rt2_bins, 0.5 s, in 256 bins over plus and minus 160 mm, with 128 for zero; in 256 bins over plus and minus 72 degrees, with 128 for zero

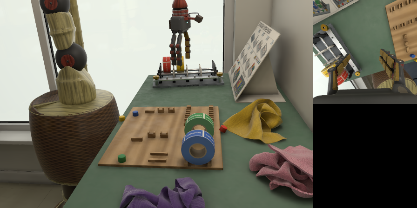R 480 129 162, 0 2 -100, -26 -97 -2, 100. Camera 690 -1101 450, -25 90 -36, 97 24 -7

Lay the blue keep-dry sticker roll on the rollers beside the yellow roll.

0 150 35 126 128 128 101 62
